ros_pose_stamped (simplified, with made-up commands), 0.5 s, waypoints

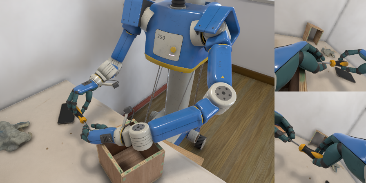R 638 -112 863, 57 10 -81, 80 -26 53, 22, tips 14 23 124, 24 59 125, 6 62 125. L 670 1 860, -28 -88 -38, -95 31 -2, 10, tips 15 -34 124, 23 -59 125, 6 -59 125. Base. Camera 1004 483 1443, -64 -49 -59, -61 79 0
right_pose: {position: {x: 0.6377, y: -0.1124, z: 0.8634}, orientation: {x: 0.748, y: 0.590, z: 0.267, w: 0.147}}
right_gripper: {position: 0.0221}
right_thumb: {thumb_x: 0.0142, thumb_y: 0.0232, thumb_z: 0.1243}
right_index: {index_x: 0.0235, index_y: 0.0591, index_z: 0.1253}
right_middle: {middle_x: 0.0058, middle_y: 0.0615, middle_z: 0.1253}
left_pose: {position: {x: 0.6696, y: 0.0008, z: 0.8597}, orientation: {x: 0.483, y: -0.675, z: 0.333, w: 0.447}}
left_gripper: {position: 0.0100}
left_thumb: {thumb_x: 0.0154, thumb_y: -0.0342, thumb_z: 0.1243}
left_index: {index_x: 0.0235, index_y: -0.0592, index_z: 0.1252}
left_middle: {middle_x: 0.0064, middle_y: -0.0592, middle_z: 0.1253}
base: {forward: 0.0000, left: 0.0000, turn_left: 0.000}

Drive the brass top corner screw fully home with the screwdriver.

right_pose: {position: {x: 0.6423, y: -0.1115, z: 0.8628}, orientation: {x: 0.808, y: 0.559, z: 0.024, w: -0.185}}
right_gripper: {position: 0.0073}
right_thumb: {thumb_x: 0.0182, thumb_y: 0.0496, thumb_z: 0.1162}
right_index: {index_x: 0.0219, index_y: 0.0483, index_z: 0.1212}
right_middle: {middle_x: 0.0056, middle_y: 0.0496, middle_z: 0.1204}
left_pose: {position: {x: 0.6685, y: 0.0005, z: 0.8525}, orientation: {x: 0.481, y: -0.664, z: 0.337, w: 0.463}}
left_gripper: {position: 0.0011}
left_thumb: {thumb_x: 0.0154, thumb_y: -0.0392, thumb_z: 0.1243}
left_index: {index_x: 0.0235, index_y: -0.0552, index_z: 0.1252}
left_middle: {middle_x: 0.0065, middle_y: -0.0541, middle_z: 0.1253}
base: {forward: -0.0001, left: -0.0002, turn_left: 0.000}
